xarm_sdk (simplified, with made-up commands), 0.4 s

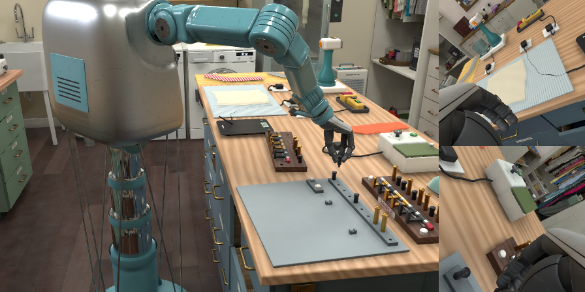R 332 -597 107, -9 -19 -98, 89 -46 1, 3, tips 15 36 124, 23 54 125, 7 56 125. L 481 320 223, 0 0 -100, -97 26 0, 60, tips 15 -9 125, 21 -84 126, 4 -85 125. Base. Camera -800 -1141 632, 69 62 -37, 67 -74 0
right.set_servo_cartesian([331.5, -596.6, 107.4, 179.6, 12.0, 62.5])
right.set_gripper_position(30)
right.move_thumb(15.4, 36.3, 124.0)
right.move_index(23.2, 53.7, 125.3)
right.move_middle(6.6, 55.8, 125.0)
left.set_servo_cartesian([481.4, 320.3, 223.0, -179.9, 0.0, -105.1])
left.set_gripper_position(530)
left.move_thumb(14.9, -9.2, 124.6)
left.move_index(21.0, -83.6, 125.8)
left.move_middle(4.1, -84.5, 125.1)
base.move(0.0, 0.0, 0.0)

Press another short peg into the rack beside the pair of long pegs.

right.set_servo_cartesian([387.3, -510.1, 116.9, 179.3, 12.0, 60.7])
right.set_gripper_position(0)
right.move_thumb(15.5, 46.2, 121.0)
right.move_index(22.4, 50.0, 124.1)
right.move_middle(5.8, 50.8, 122.9)
left.set_servo_cartesian([481.4, 320.0, 223.1, -179.9, 0.0, -105.1])
left.set_gripper_position(532)
left.move_thumb(15.0, -9.0, 124.6)
left.move_index(21.0, -83.8, 125.8)
left.move_middle(4.2, -84.6, 125.1)
base.move(-0.1, -0.2, 0.0)
